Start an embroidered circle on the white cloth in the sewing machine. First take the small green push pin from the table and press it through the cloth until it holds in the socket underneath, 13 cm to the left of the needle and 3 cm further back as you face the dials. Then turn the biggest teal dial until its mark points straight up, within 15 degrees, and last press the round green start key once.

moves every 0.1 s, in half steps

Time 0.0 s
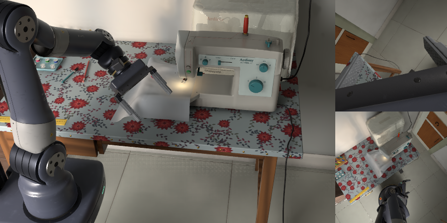C540 R482699486563562454428526435110e411612453

R500500497500500500460
R499508507499494501460
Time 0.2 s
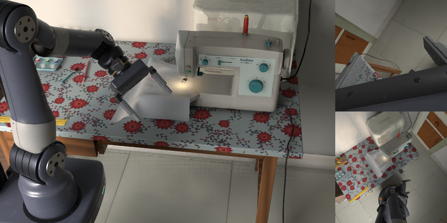C540 R482699486564562454428525435105e411612453

R495522523499486504460
R489536537496476507460
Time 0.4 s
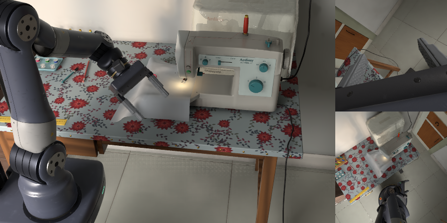C540 R481702490565563458433523430087e412613455

R487546548495468509460
R484552554496464510460
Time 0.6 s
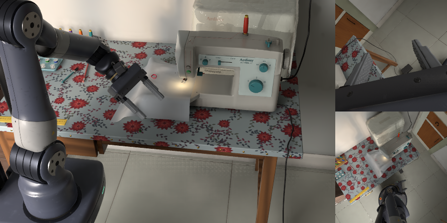C540 R480708496568564465441519421069e413613458

R484554557496464510460
R485554555495464511466
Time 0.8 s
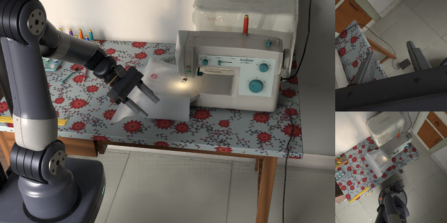C540 R478714502570566473452515414051e414614462

R485552555495464511500
R484552557495462511500
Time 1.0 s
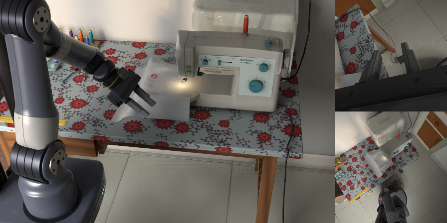C540 R476719508570569481464511407033e415615467

R481554557496462510500
R483556555496464510500
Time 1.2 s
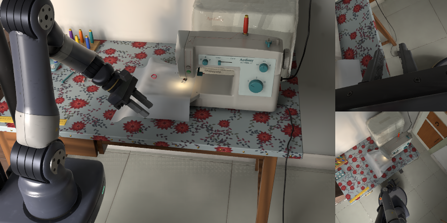C540 R474726515569571490477508403031e416616471

R483554555495464511500
R481554557495462511500
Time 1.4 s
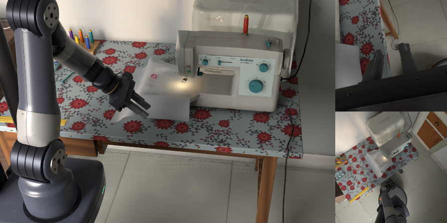C540 R472732521567574497491505401031e417618476

R483552555495464511500
R483552555495464511500
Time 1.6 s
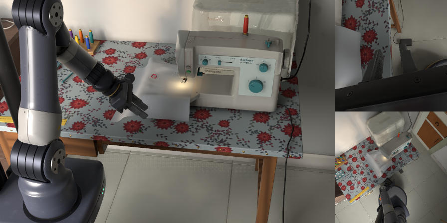C540 R470738528564577504504503400031e419620482

R481554554496464510500
R480556553496462510500
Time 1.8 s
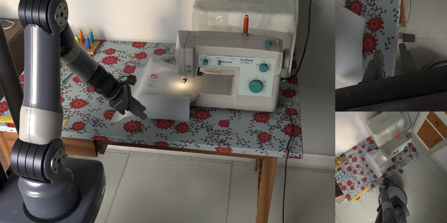C540 R468744534560579512518501402031e420622487

R481556551495462511500
R482560547495464511500
